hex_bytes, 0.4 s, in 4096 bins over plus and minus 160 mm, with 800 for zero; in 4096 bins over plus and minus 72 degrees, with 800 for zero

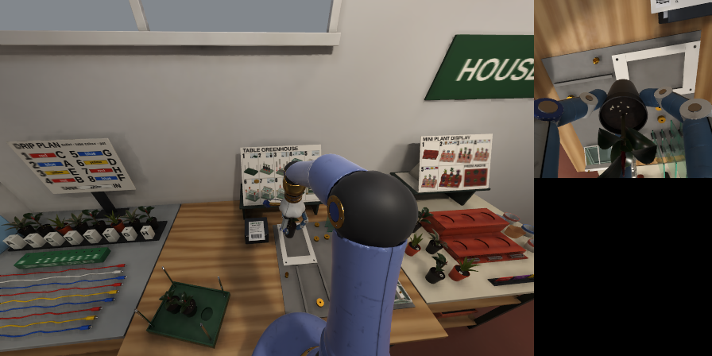R 89 554 452, 1 100 0, 57 -1 82, 41, tips 0 -28 146, 25 14 146, -25 14 146. Base. Camera 805, 0 58 81, 100 0 0

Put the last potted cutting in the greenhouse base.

A953F97E47F580083AD1C800800800800800800800800800800800800
